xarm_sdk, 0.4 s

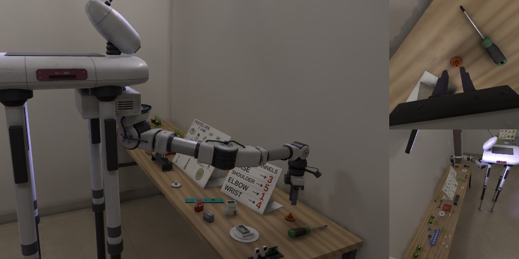R 858 -244 89, -1 0 -100, -49 -87 1, 28. Base. Camera -90 -1205 741, 42 87 -27, 90 -43 3
arm.set_servo_cartesian([857.6, -244.2, 88.7, 179.5, 0.3, -29.7])
arm.set_gripper_position(216)
base.move(0.0, 0.0, 0.0)

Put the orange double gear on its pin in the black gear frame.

arm.set_servo_cartesian([857.4, -244.2, 61.2, 179.6, 0.1, -29.6])
base.move(-0.1, 0.2, 0.0)
